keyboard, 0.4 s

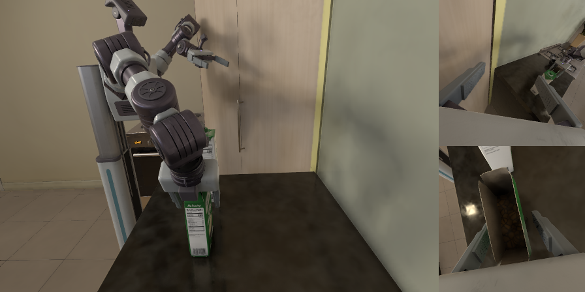R -69 315 473, 2 87 49, 100 1 -5, 78. L -15 30 1062, 62 32 -71, -75 -1 -66, 104. Camera 1331, -2 35 94, 100 6 0

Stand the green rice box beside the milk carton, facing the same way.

R> a2 r59 s22 k5 x1
